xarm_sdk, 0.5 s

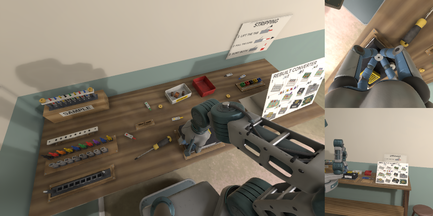R 152 361 105, 0 0 -100, 6 100 0, 17, tips 0 -18 157, 18 0 157, 0 18 157, -19 0 157. Base. Head 70 58. Camera -36 228 697, 18 50 -85, 94 -34 0
arm.set_servo_cartesian([151.7, 361.1, 104.7, 180.0, -0.1, 176.7])
arm.set_gripper_position(92)
arm.move_thumb(0.0, -17.9, 156.6)
arm.move_index(17.9, 0.0, 157.4)
arm.move_middle(0.0, 18.5, 157.5)
arm.move_ring(-18.5, 0.0, 156.8)
base.move(0.0, 0.0, 0.0)
head.move(69.9, 58.0)

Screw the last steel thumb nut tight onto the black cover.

arm.set_servo_cartesian([151.6, 361.5, 105.5, 180.0, 0.0, 106.7])
arm.set_gripper_position(14)
arm.move_thumb(0.0, 4.9, 142.6)
arm.move_index(-17.8, 0.0, 131.9)
arm.move_middle(0.0, -18.2, 131.9)
arm.move_ring(15.0, 0.0, 134.1)
head.move(69.8, 58.0)
